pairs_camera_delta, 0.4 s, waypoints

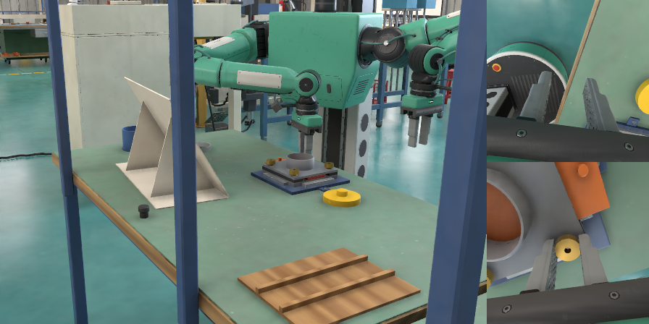R 181 -24 1625, -1 96 28, -32 -26 91, 24. L 450 -54 1427, -2 96 29, -79 17 -58, 35. Base. Camera 1262, 1 -96 -28

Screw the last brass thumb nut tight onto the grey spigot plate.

R: position x=+0 y=-1 z=+0 rotation rx=+0.0 ry=+17.3 rz=+5.0 grip=-24 | L: position x=+0 y=+0 z=+0 rotation rx=+0.0 ry=+0.0 rz=-0.1 | base forward=+0 left=+0 turn_left=+0.0
